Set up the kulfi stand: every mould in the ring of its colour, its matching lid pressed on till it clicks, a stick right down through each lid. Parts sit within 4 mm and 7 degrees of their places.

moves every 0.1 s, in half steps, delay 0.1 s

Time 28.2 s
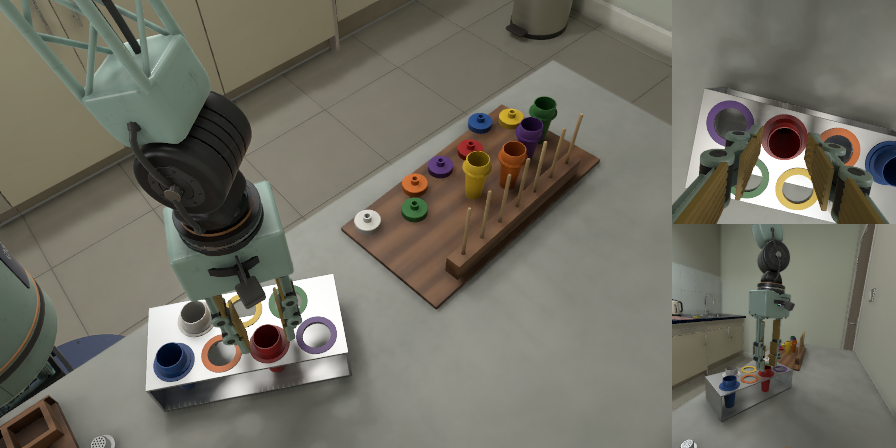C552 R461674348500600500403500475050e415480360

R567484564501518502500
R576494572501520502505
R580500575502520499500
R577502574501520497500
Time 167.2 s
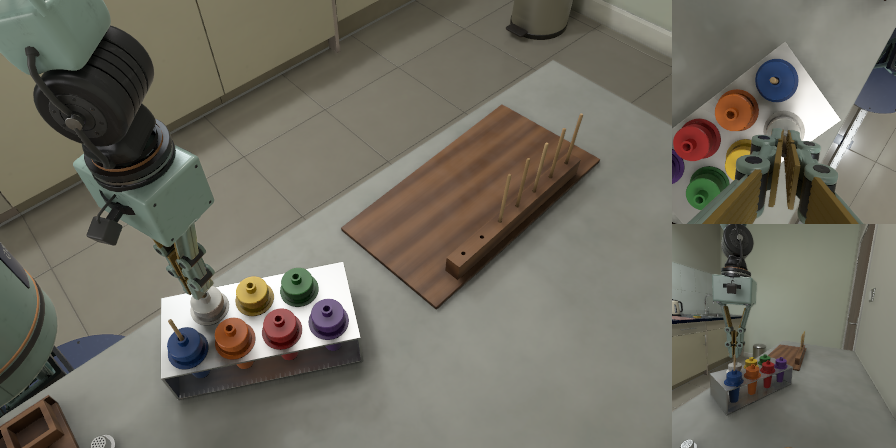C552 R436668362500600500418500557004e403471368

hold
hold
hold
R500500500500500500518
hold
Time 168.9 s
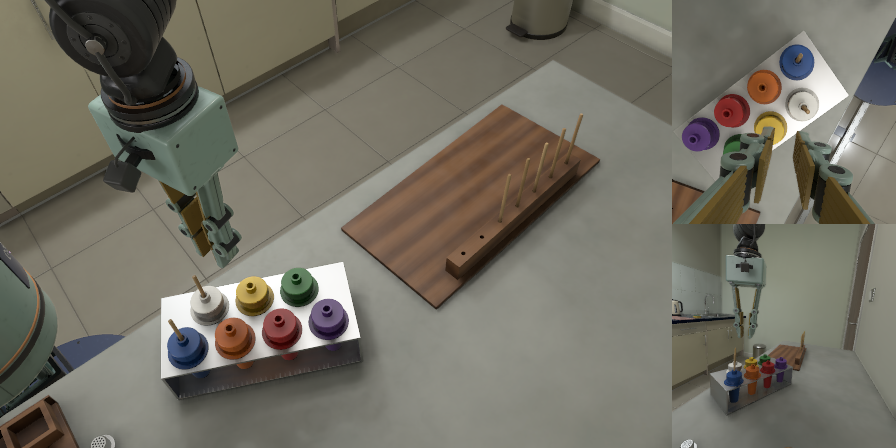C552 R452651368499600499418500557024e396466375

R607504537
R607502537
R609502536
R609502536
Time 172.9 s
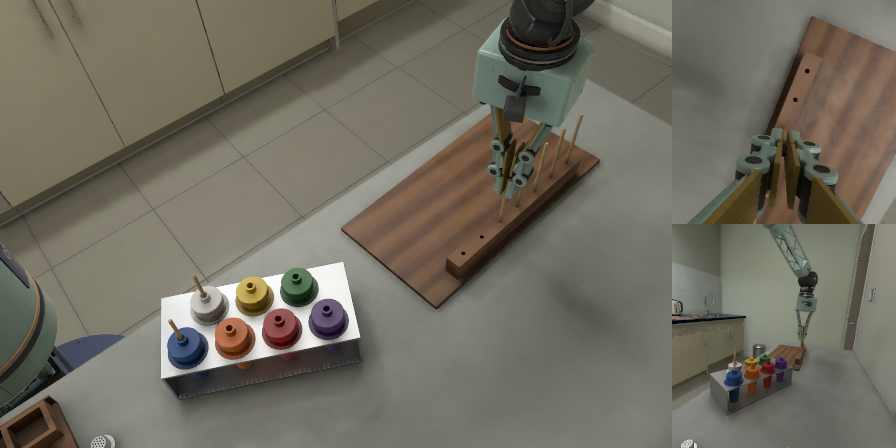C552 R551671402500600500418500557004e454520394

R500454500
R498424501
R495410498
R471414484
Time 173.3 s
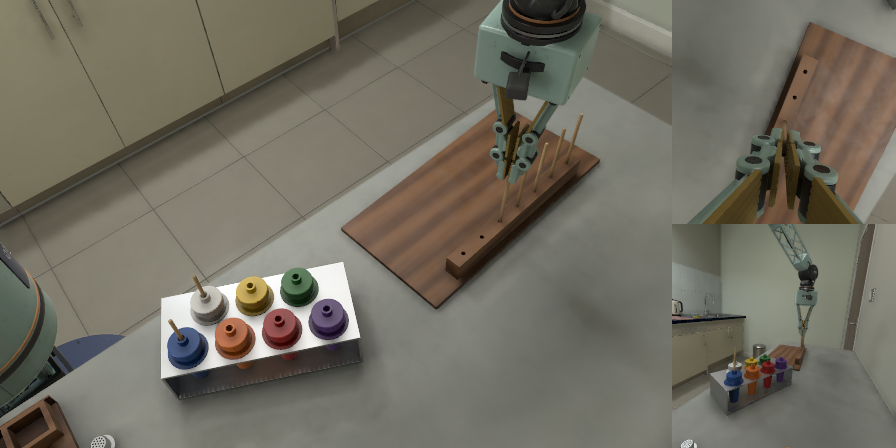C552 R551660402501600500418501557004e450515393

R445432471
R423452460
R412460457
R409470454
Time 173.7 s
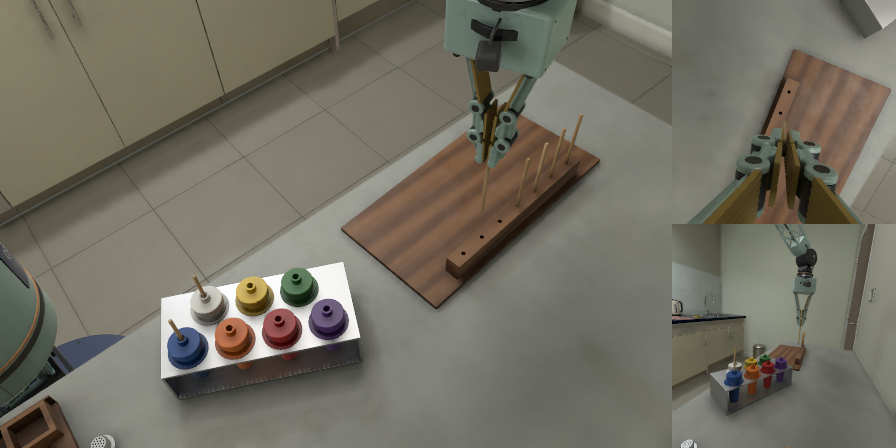C552 R536645394502600500418502557004e435496388

R406474454
R405480452
R405482452
R405486452
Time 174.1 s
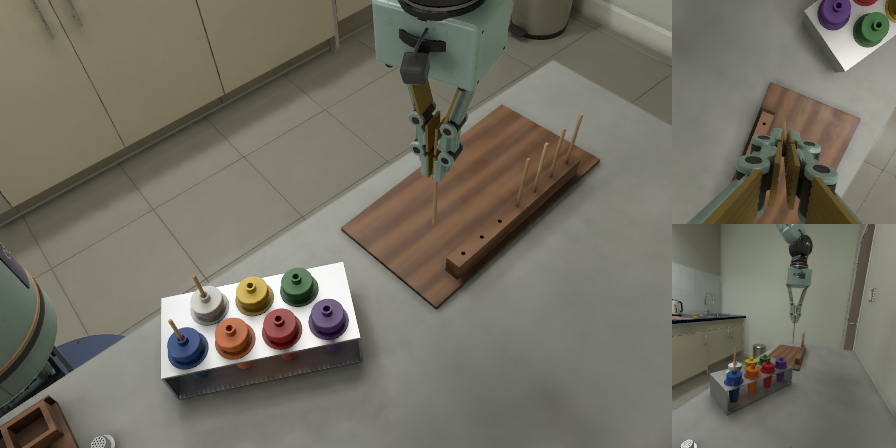C552 R516640384502600501418502557004e421483383

R405488452
R405490452
R403492453
R403494453
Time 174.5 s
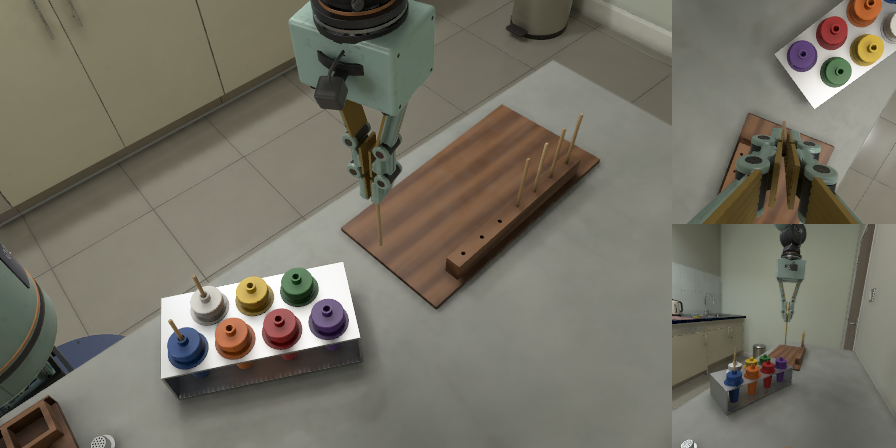C552 R495638374502600501418501557004e408473378

R405496452
R404498450
R404500450
R402500451
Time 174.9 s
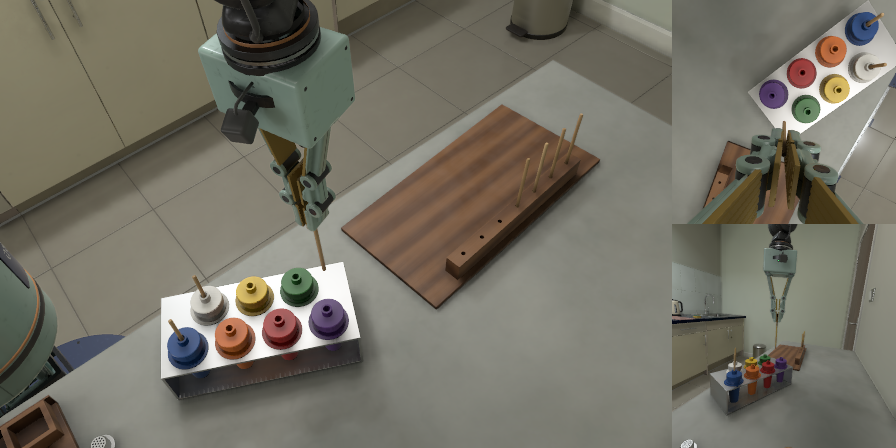C552 R475638364502600501418501557004e395465373

R405500452
R406502454
R411504455
R431508465
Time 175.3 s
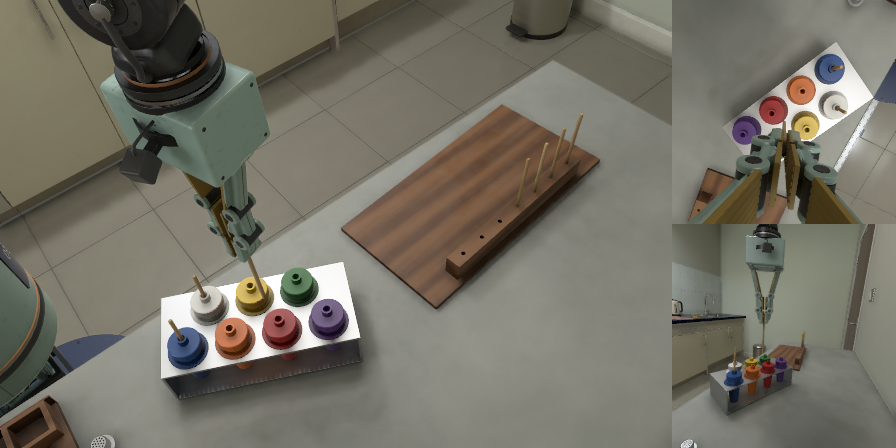C552 R457638355502600501418501557004e386461369

R454510475
R477508487
hold
hold
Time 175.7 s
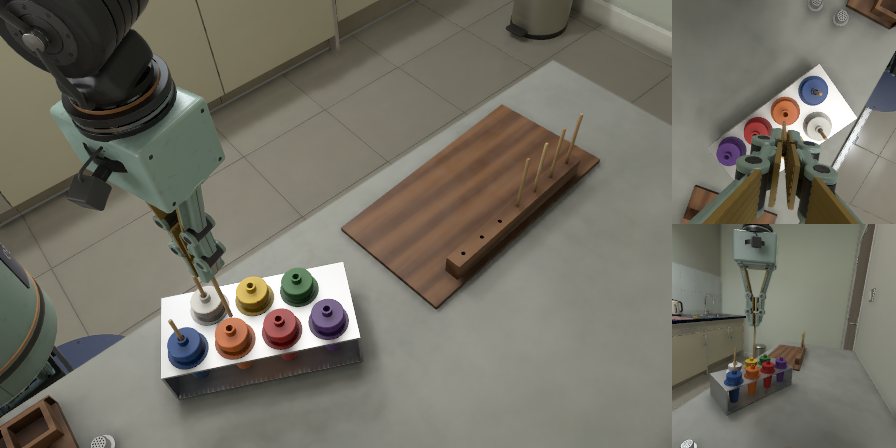C552 R449639350501600500418500557004e381459367

hold
R496510493
R491520487
R494524489
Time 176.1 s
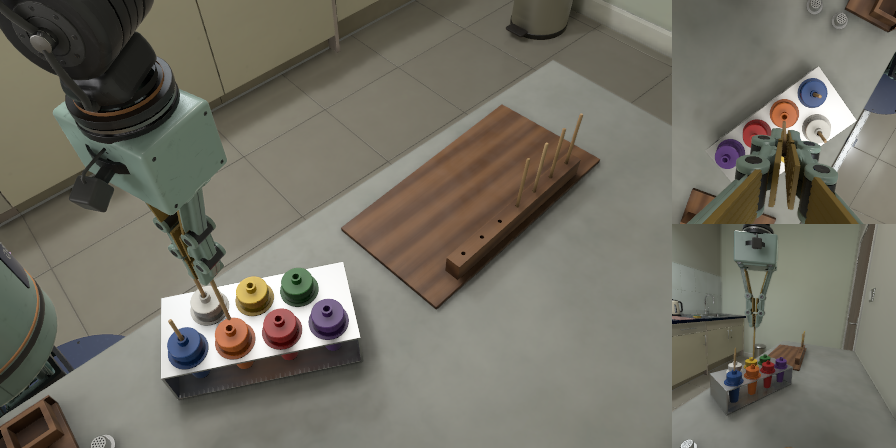C552 R448640350500600500418500557004e382459366

R498520496
R500520500
R500526500
R501540502
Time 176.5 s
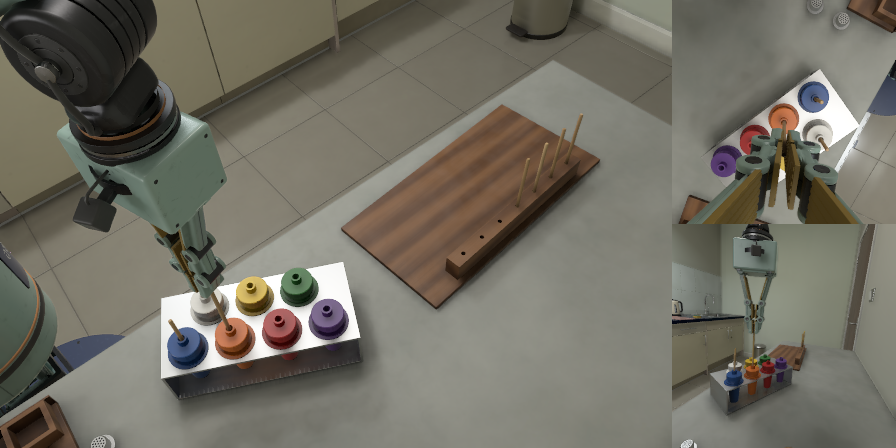C552 R447646349500600500418500557004e386462364

R501556502
R500568500
R500570500
R500564500
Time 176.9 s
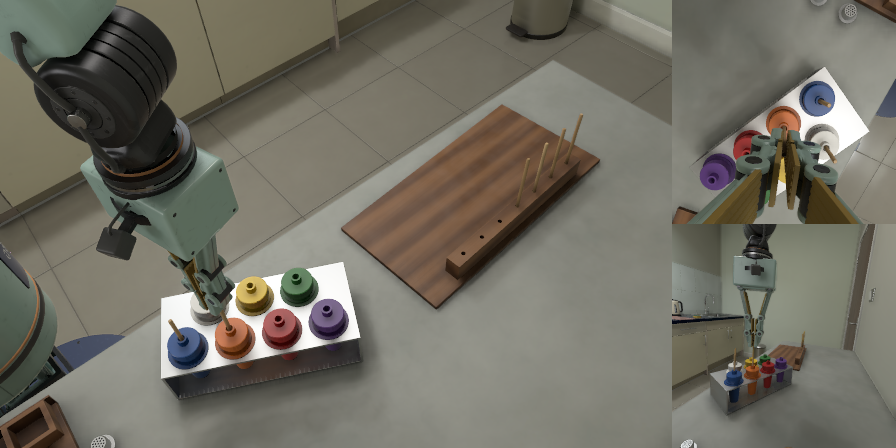C552 R447660349499600500418499557004e399469361

R500550500
R498534501
R498520501
R500512500
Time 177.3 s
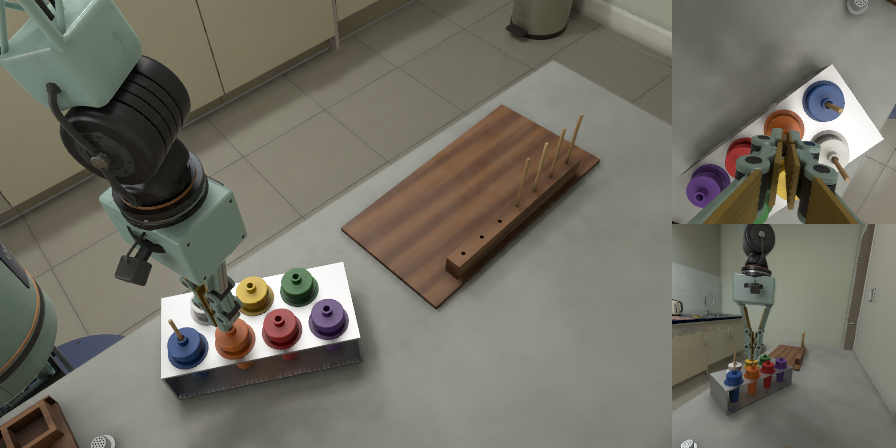C552 R447668349500600500418500557004e405473360

R500506500
R500502500
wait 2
R500500500500500500518
hold
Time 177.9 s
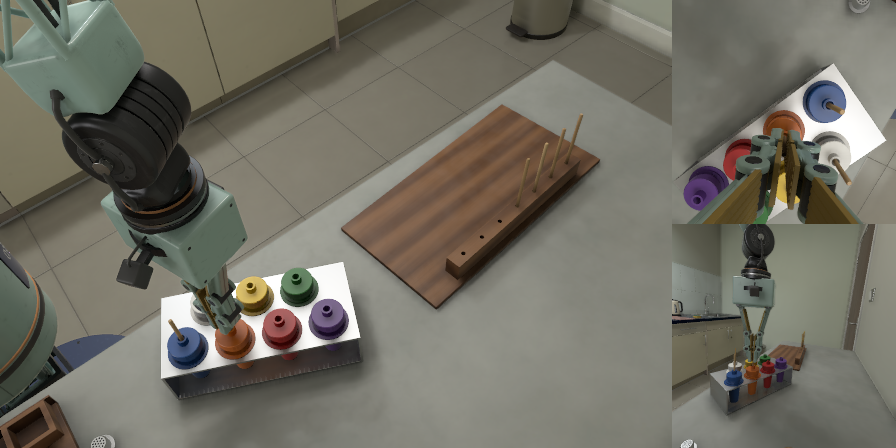C552 R447669349500600500418500557004e407474359

hold
hold
hold
hold
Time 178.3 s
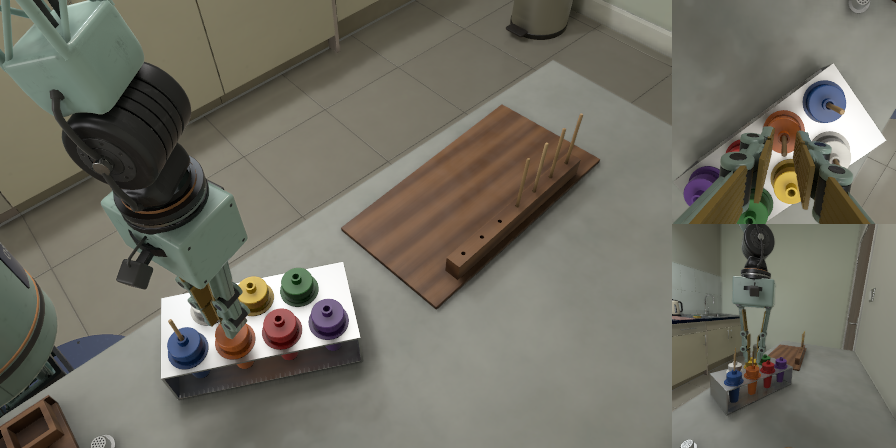C552 R447669349500600500418500557024e407474359

R500490500
R500470500
R500444500
R503422501
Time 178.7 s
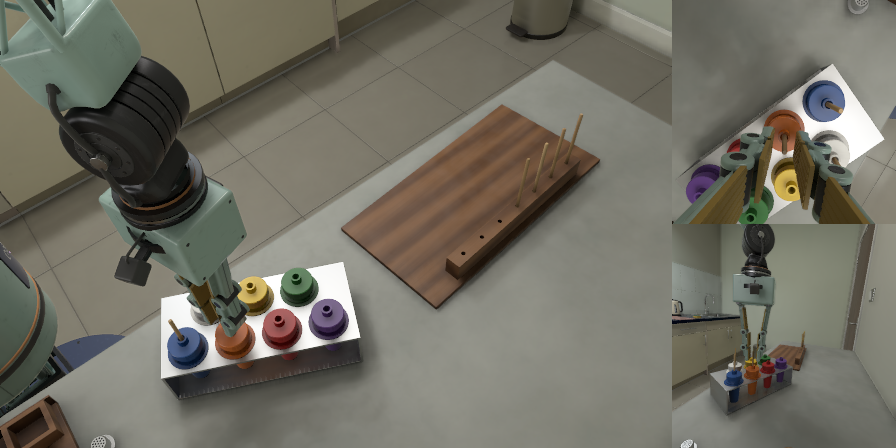C552 R447664349500600500418500557024e401470361

R518426508
R545454523
R574484539
R588498548
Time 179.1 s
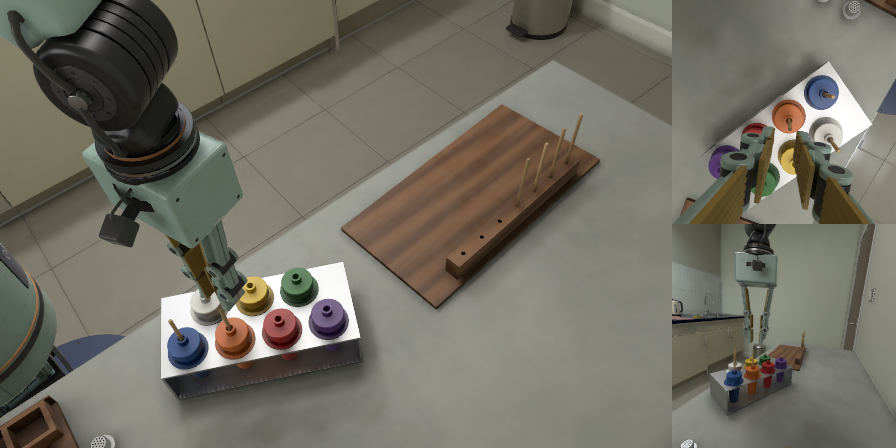C552 R452652351501600500418501557024e394465364

R594500551
R597502552
R598502553
R597502552
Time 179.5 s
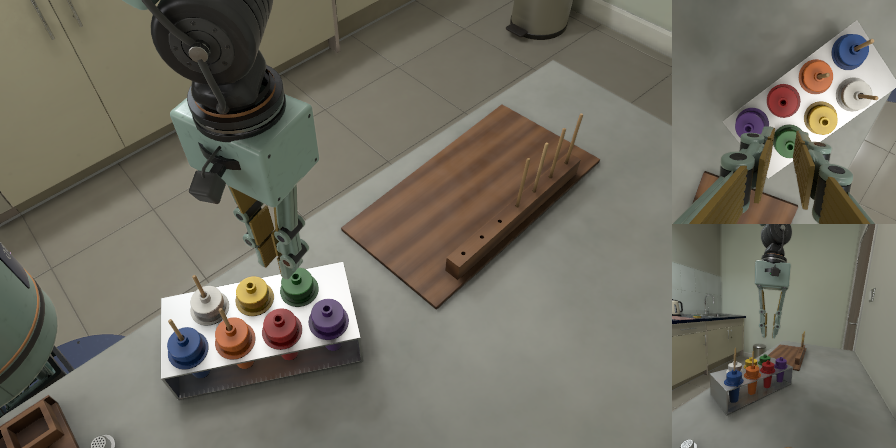C552 R473651363499600499418499557024e407472373

R597504552
R595502553
R597502552
R597502552
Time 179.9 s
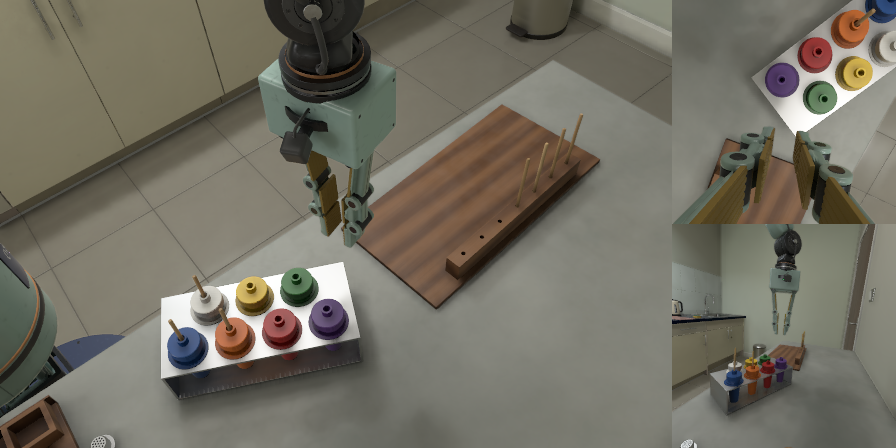C552 R494651374498600499418499557024e418480379

R597504552
R595504553
R597502552
R597502552
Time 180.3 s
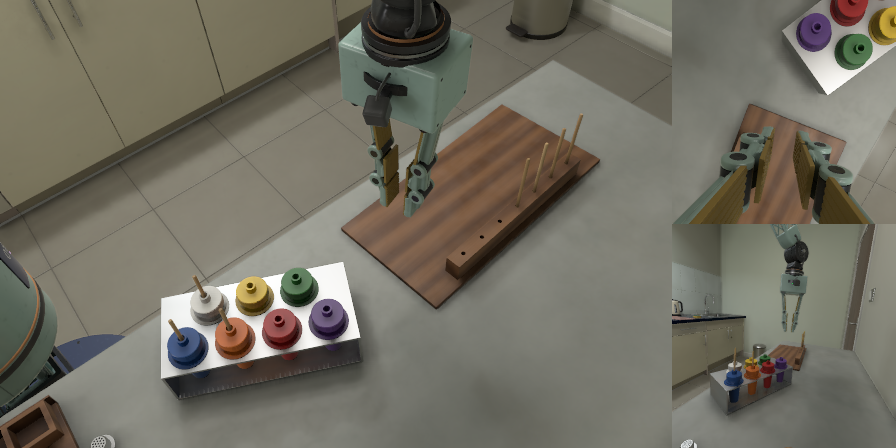C552 R514651385498600499418499557024e429490385

R596504550
R597504552
R597506552
R597510552
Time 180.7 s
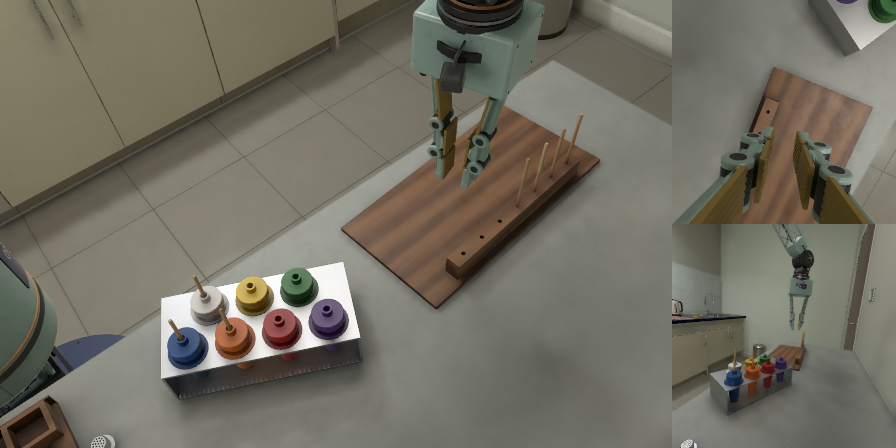C552 R535651396498600499418499557024e440502391

R594516551
R592522547
R577528540
R555532529
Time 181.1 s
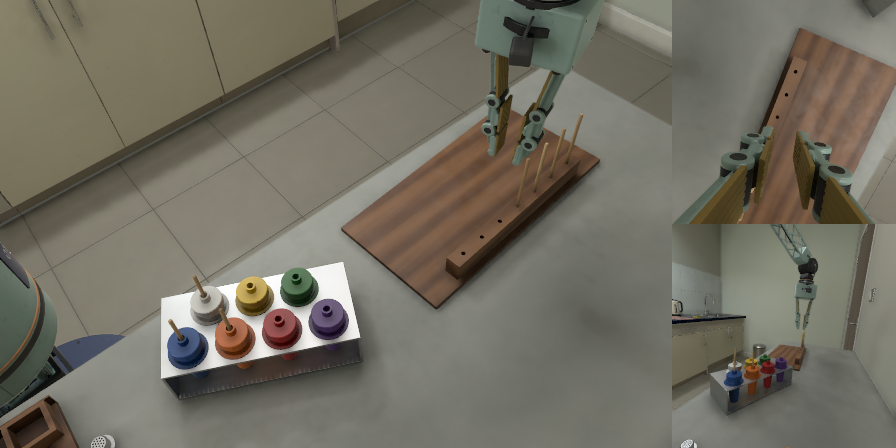C552 R552654405498600499418499557024e450514395

R529524516
R514512504
hold
hold
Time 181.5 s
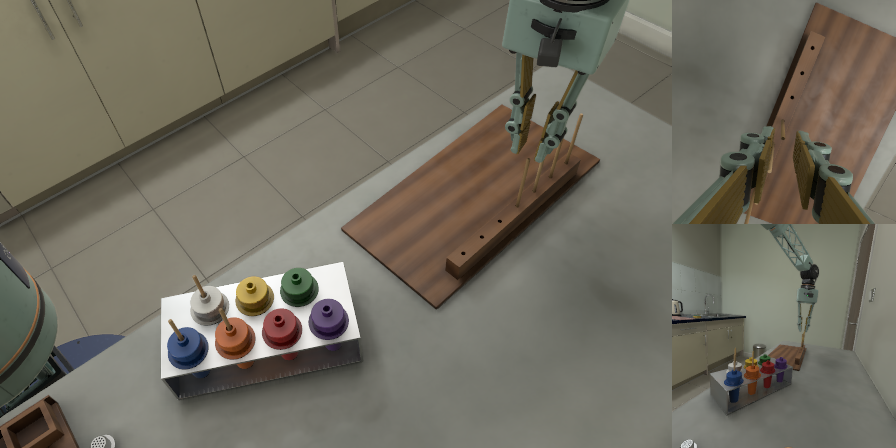C552 R560658409499600500418499557024e455522398

hold
hold
R499512498
R497528499
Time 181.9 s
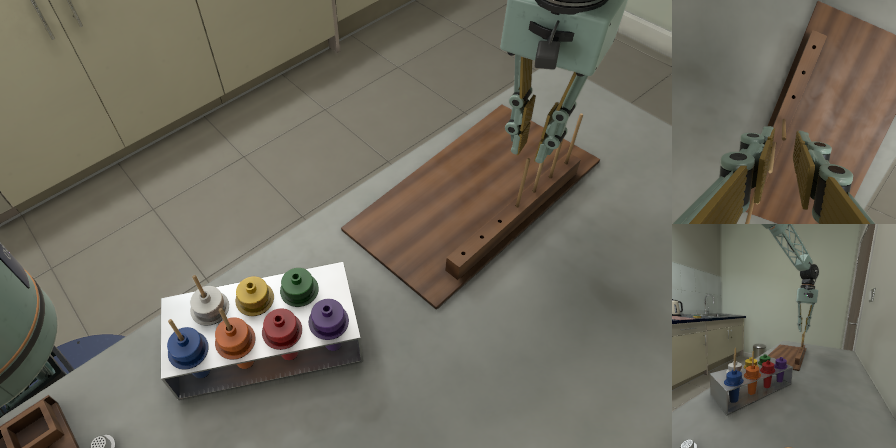C552 R560659409500600500418500557024e455522398

R500546500
R500554500
R500548500
R500530500
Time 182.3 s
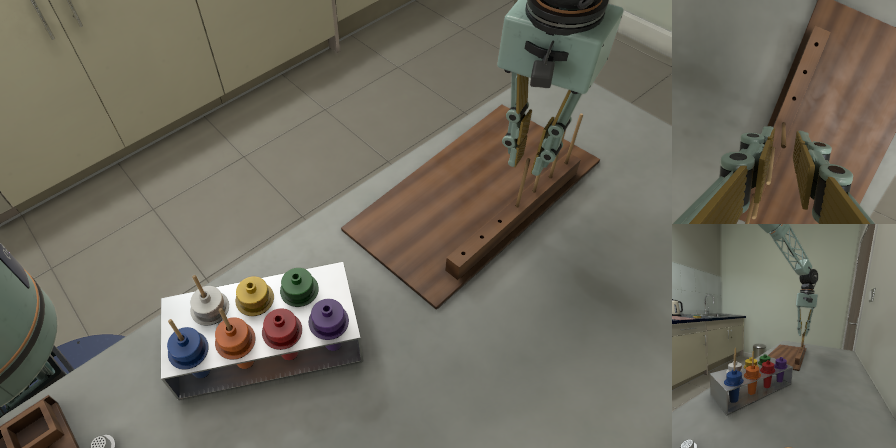C552 R559668409500600500418500557024e457527398

R498510501
hold
hold
R500500500500500500476
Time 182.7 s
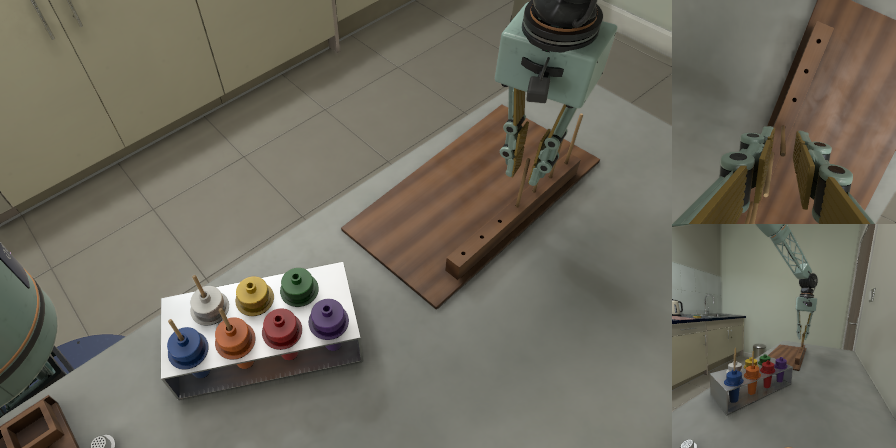C552 R559671409500600500418500557024e458527398

hold
hold
hold
hold
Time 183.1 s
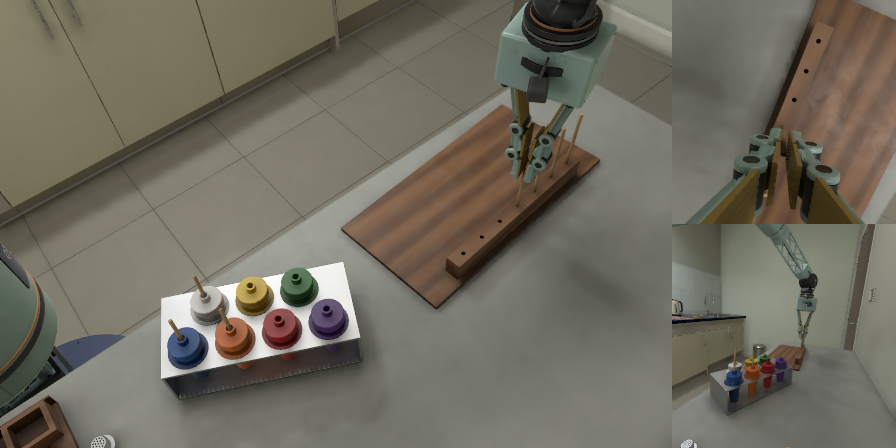C552 R559671409500600500418500557004e458527398

hold
hold
hold
R500480500
R500454500
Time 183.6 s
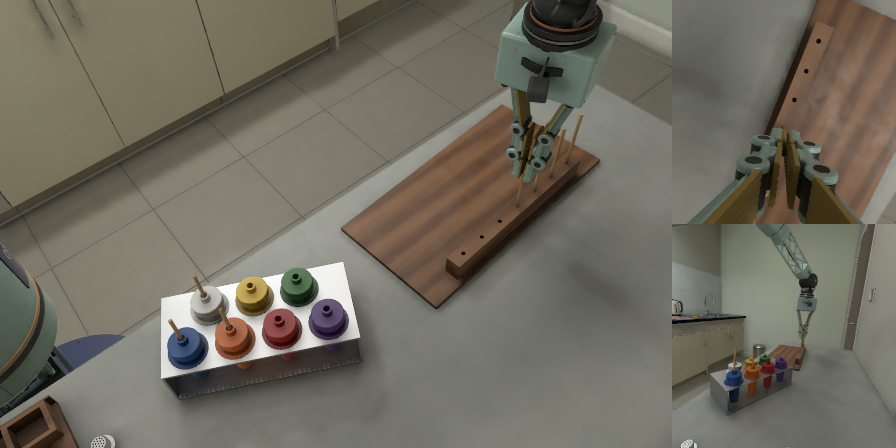C552 R559671409500600500418500557004e457527398

R500424500
R496408497
R474412489
R447424479
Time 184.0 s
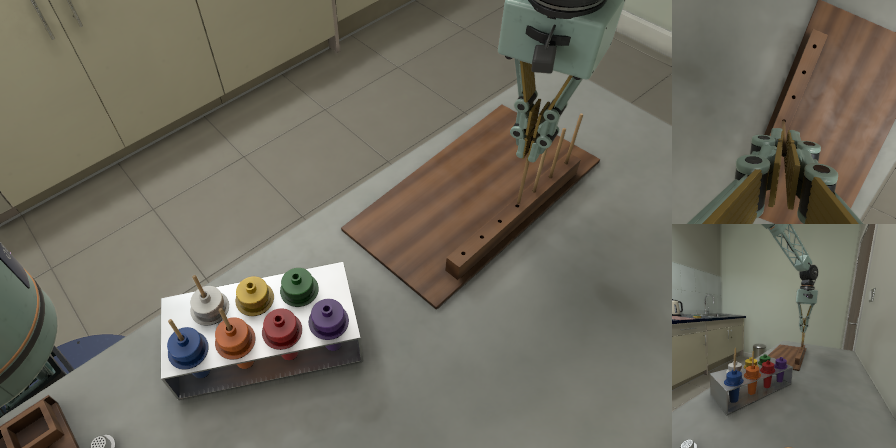C552 R559654409501600500418501557004e451516397

R424444469
R412456464
R406466462
R404472462
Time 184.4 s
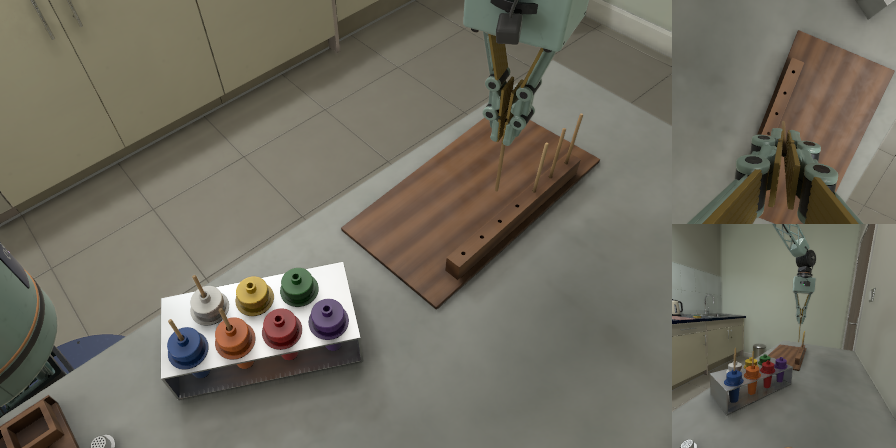C552 R545644403502600500418502557004e440502393

R401478461
R401482461
R400484459
R400486459
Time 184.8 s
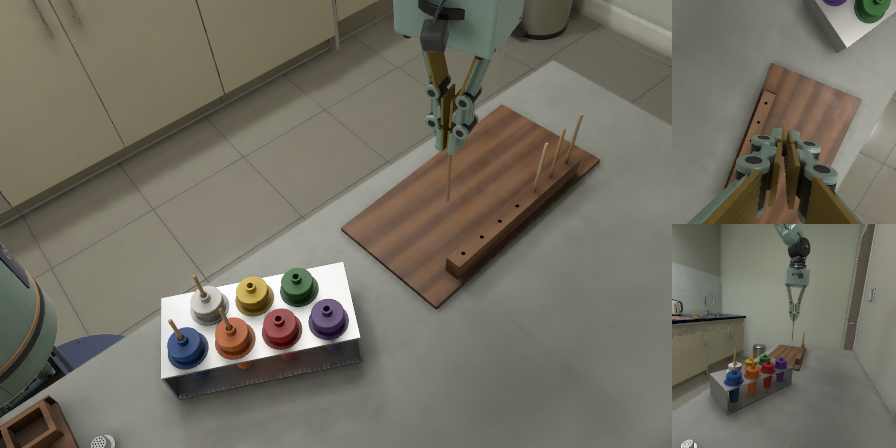C552 R524639395502600501418502557004e425487389

R400490459
R399492462
R399492462
R401494461
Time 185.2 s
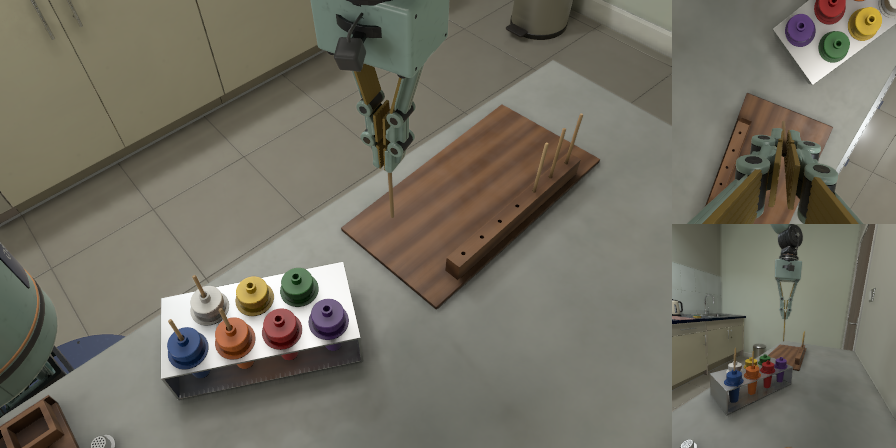C552 R500636386502600501418501557004e407473383

R400496459
R400498459
R400500459
R400502459
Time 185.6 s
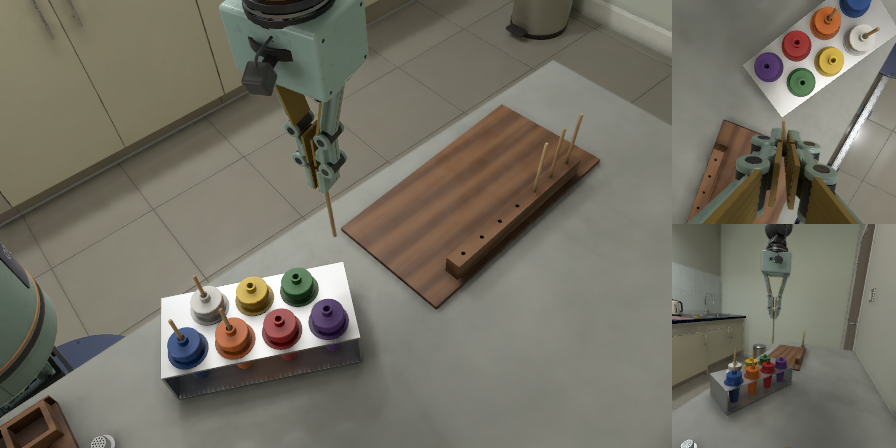C552 R479635377502600501418501557004e394464379

R403508460
R409512463
R430516472
R454516482
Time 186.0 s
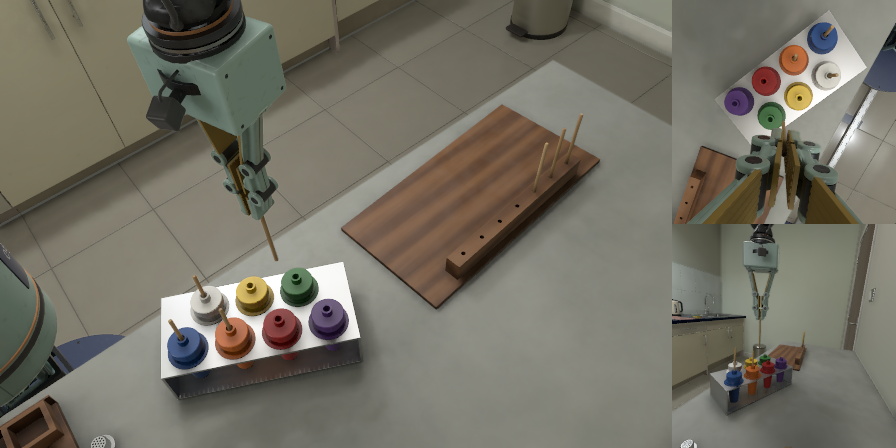C552 R459637369502600501418501557004e384460375

R479512491
hold
hold
hold
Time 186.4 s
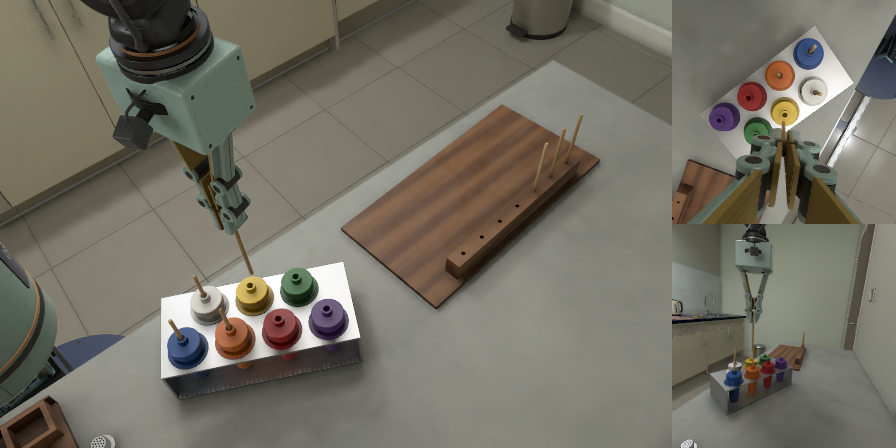C552 R455639367500600500418500557004e384460375

R493514492
R488524486
R492526489
R498518496
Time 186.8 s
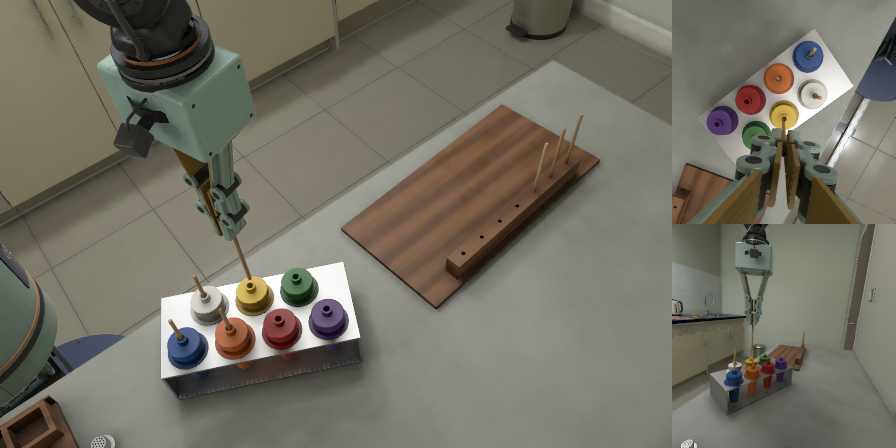C552 R453642365500600500418500557004e386461373

R501520502
R501526502
R500540500
R500556500
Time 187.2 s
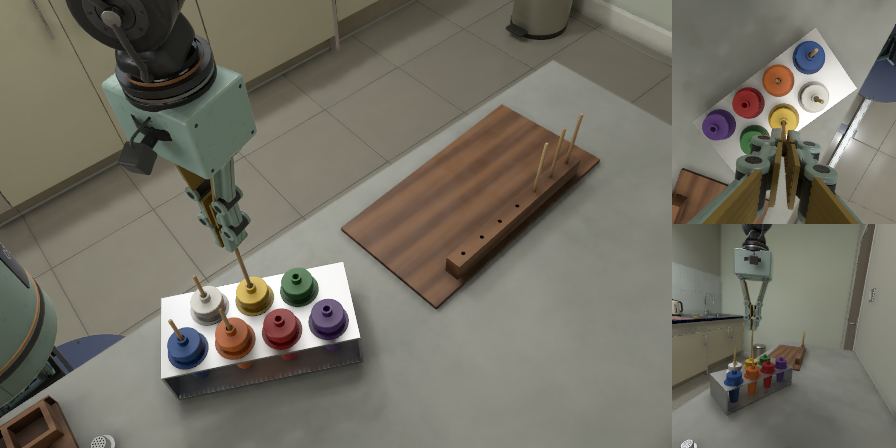C552 R453647366500600500418500557004e392464373

R500568500
R500570500500500500500
R500562500
R500552500
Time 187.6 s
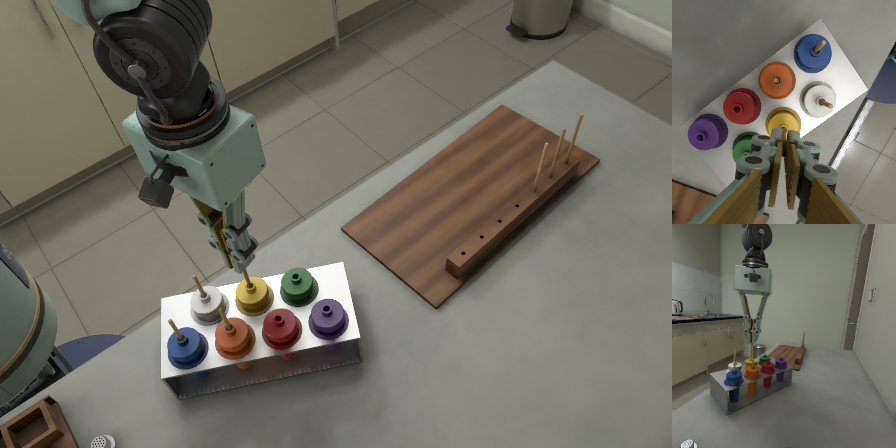C552 R453661365499600500418499557004e405471371

R498534501
R498522501
R500510500
R502506499
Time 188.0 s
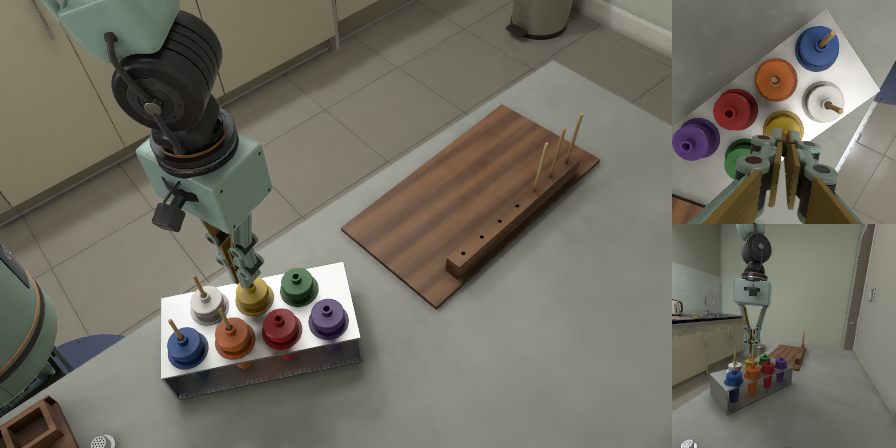C552 R453668366499600500418499557004e410474371

hold
hold
R500502500500500500518
hold
hold
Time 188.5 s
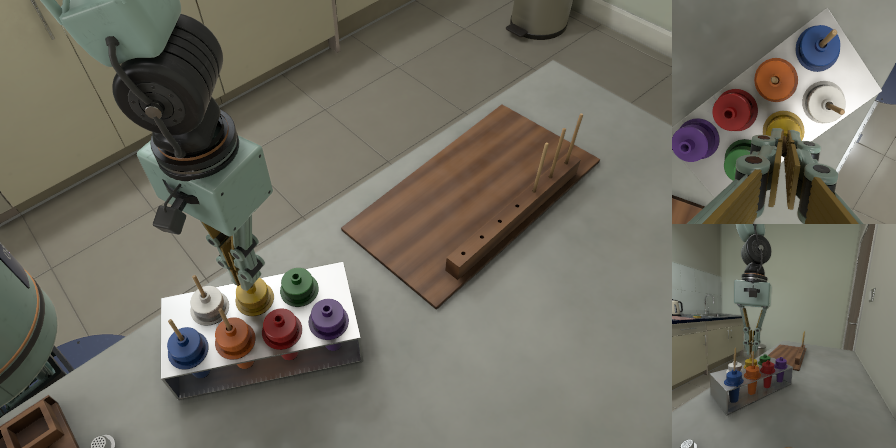C552 R453669365499600500418499557004e410475371

hold
hold
hold
R500486500
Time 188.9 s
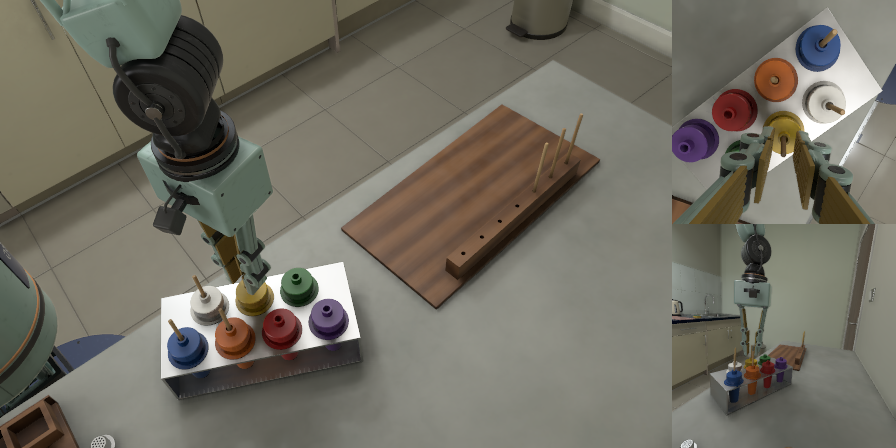C552 R453669365499600500418499557024e410475371

R500464500
R501440502
R506420503
R526428511
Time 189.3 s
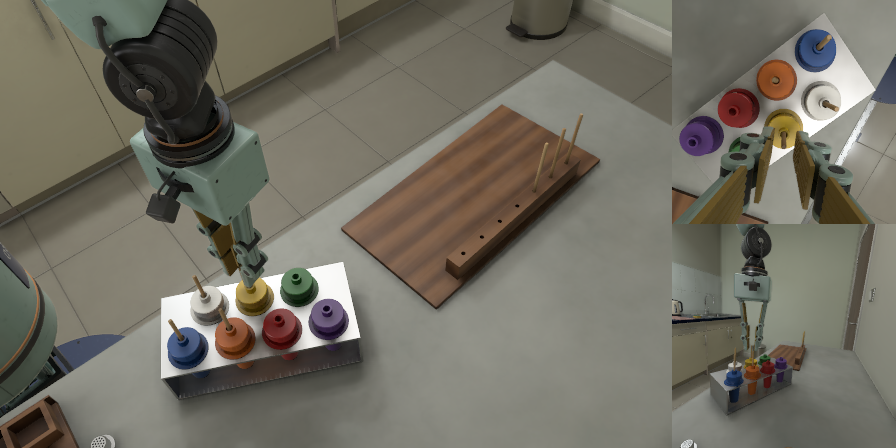C552 R453660366500600500418500557024e400468372

R557458526
R587490539
R602502544
R606502547
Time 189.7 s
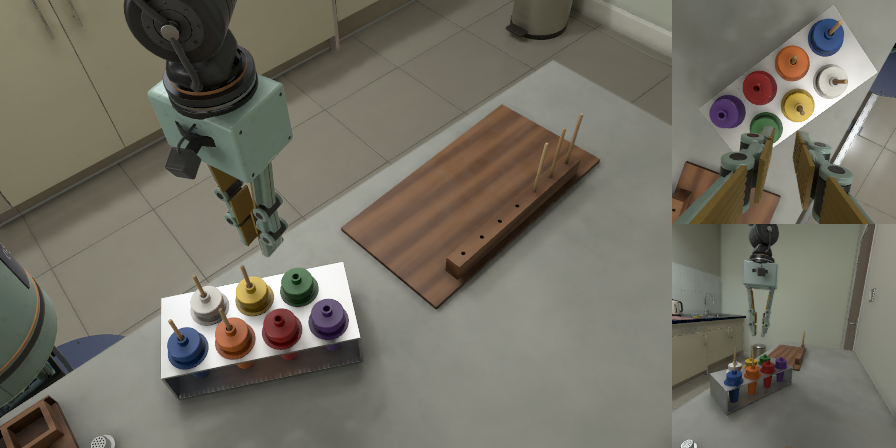C552 R464652370499600500418499557024e400468376

R607502549
R607502549
R607502549
R608504548
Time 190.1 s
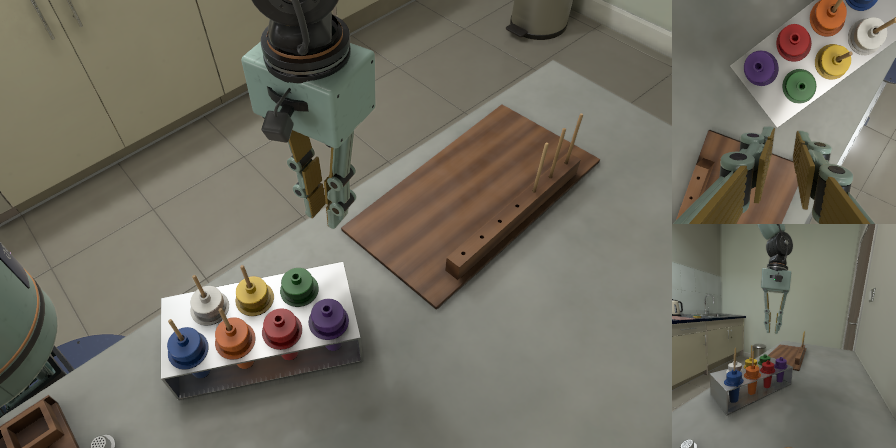C552 R489651382498600499418498557024e416479383

R607504549
R607502546502500495500
R607502546
R607502549
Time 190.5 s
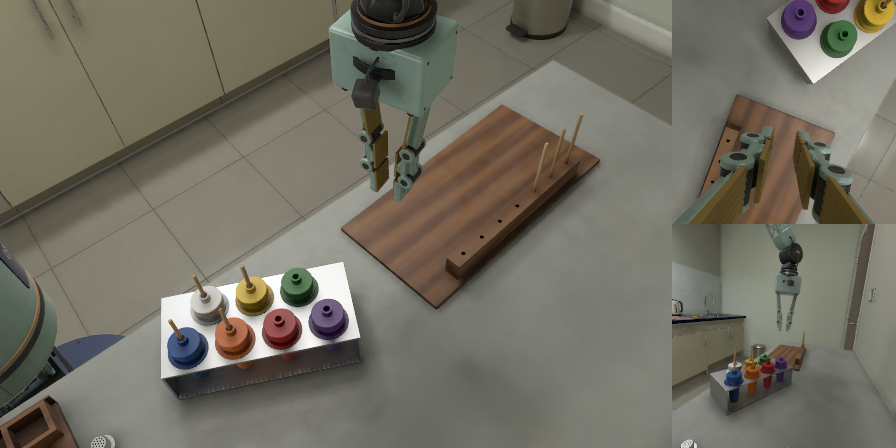C552 R512651392497600499418498557024e428489388

R607504549
R607504549
R608504548
R607508546
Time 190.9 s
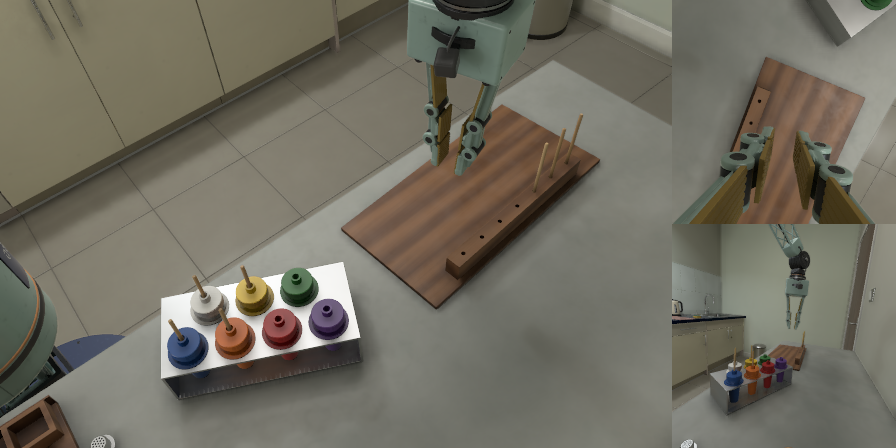C552 R534651402497600499418498557024e440502394

R608510548
R607516546
R605522545
R590530539
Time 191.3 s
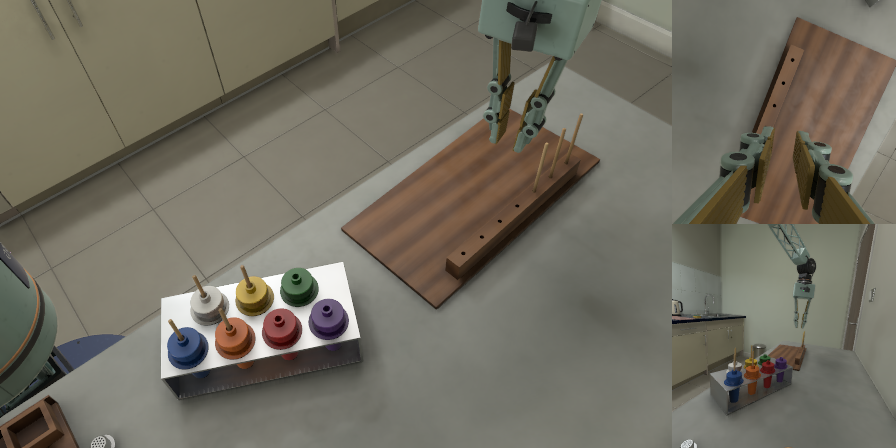C552 R556653412497600499418498557024e454522400

R562534530
R534526516
R514514504
hold
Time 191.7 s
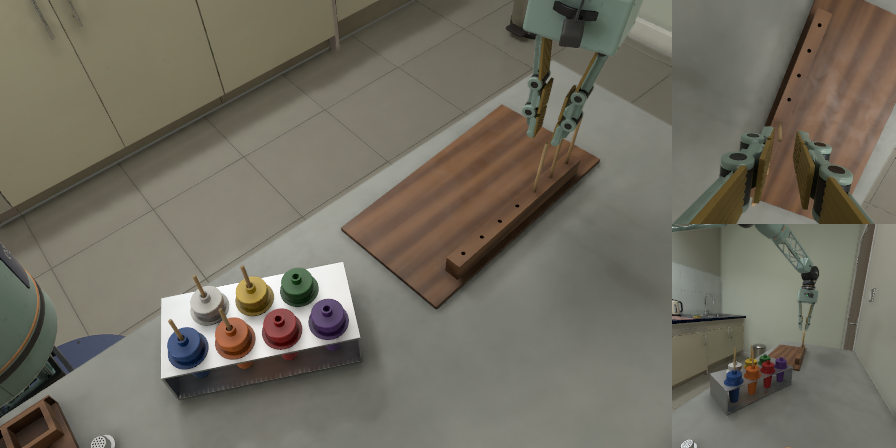C552 R568658417498600499418499557024e460532402

hold
hold
R502512499501500497500
R502528499
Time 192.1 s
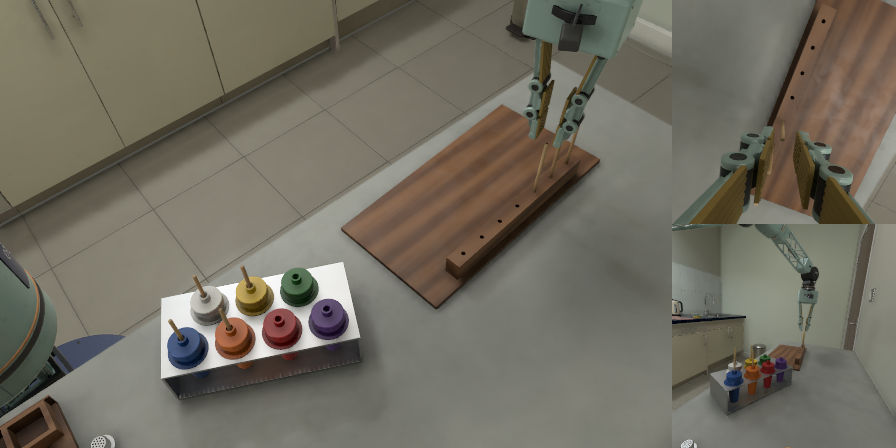C552 R568659417500600500418500557024e459531402

R500546500
R500554500
R500546500
R500530500
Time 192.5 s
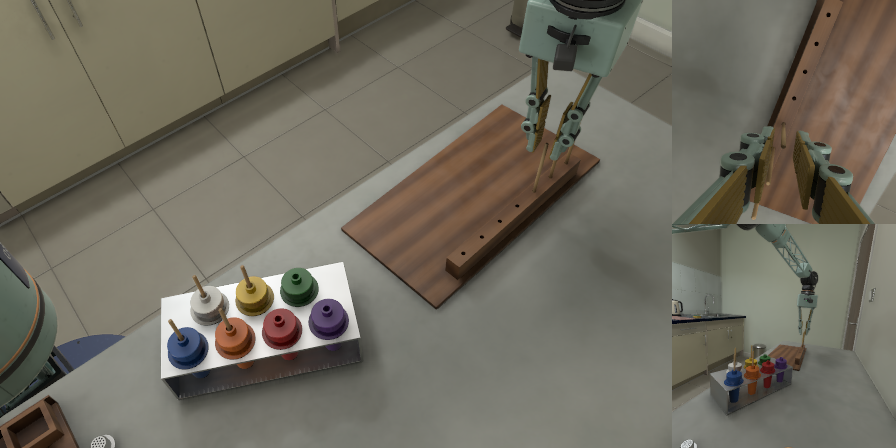C552 R568667417500600500418500557024e461534402

R501510502
hold
R500500500
R499500498500500500476
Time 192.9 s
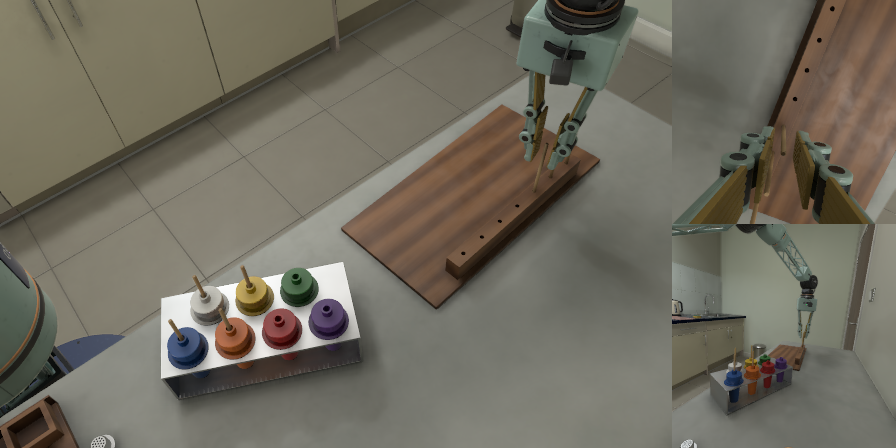C552 R568671417500600500418500557024e462536402

hold
R500500500
hold
hold
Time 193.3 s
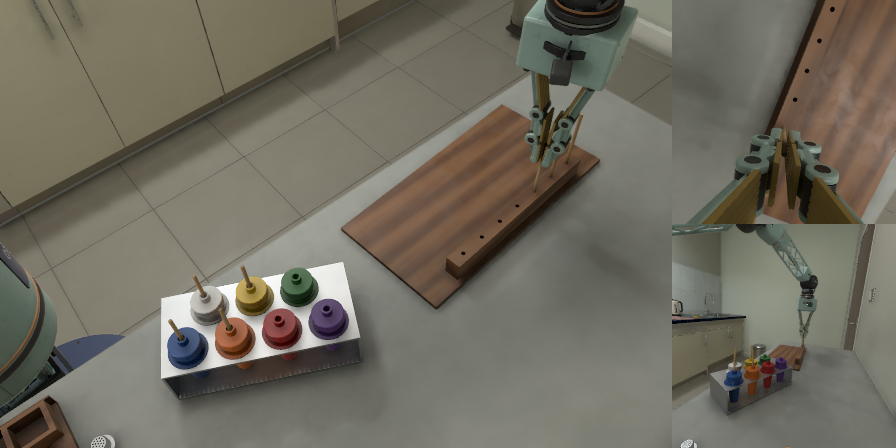C552 R568671417500600500418500557004e462536402

hold
hold
hold
R500478500
R500452500
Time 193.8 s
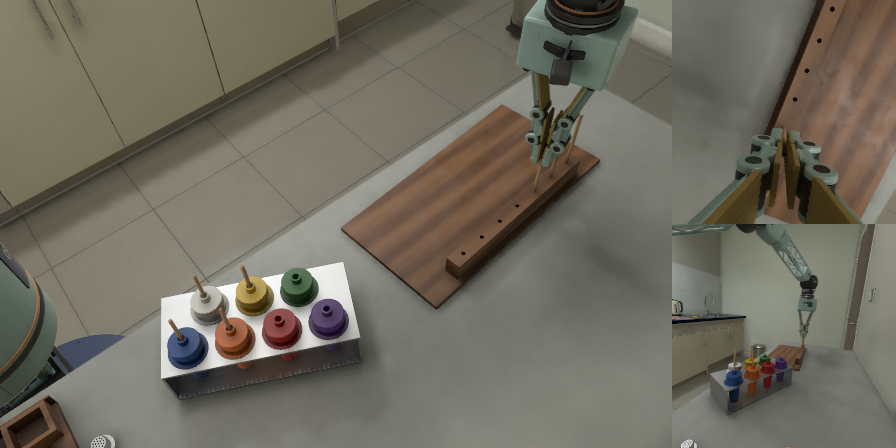C552 R568670417500600500418500557003e461535402

R499418498
R495404496
R470410482
R442428466
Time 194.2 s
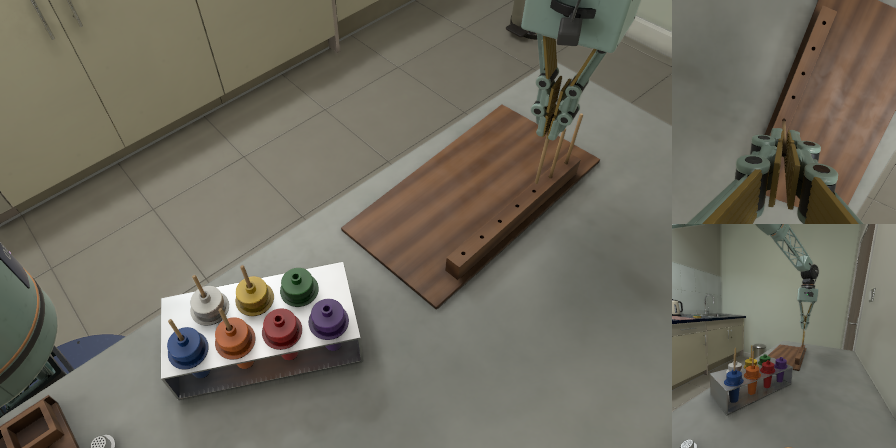C552 R566651415501600500418501557003e456524401

R423446451
R413456445
R407468444
R406474442
